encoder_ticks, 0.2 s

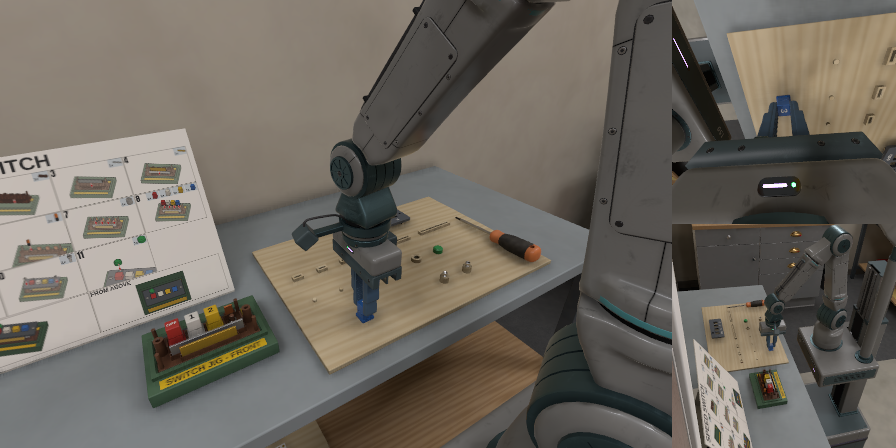R joints -24 2 -15 138 0 39 -80, 368 49 891, 1 0 -100, 100 -1 1, 17. Torso joints 431. Camera 14 280 1270, 77 -41 -49, -49 -87 -4
1778,2072,1883,3621,2051,2492,1134,17,431

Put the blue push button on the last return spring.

1777,2059,1884,3615,2046,2510,1140,0,431
